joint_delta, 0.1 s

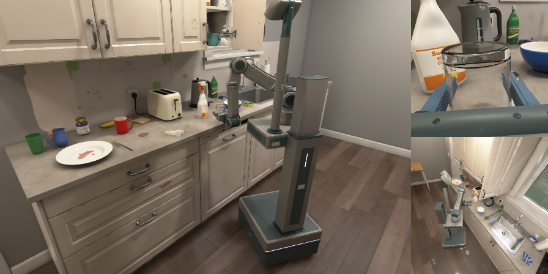R joints -76 52 6 131 72 -96 0, 331 370 978, 99 13 0, 13 -99 2, 77. Torso joints 574. Base. Camera -1238 863 1508, 89 -22 -40, -24 -97 -1

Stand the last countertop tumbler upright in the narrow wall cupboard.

R508415516540512517506490 B500500500
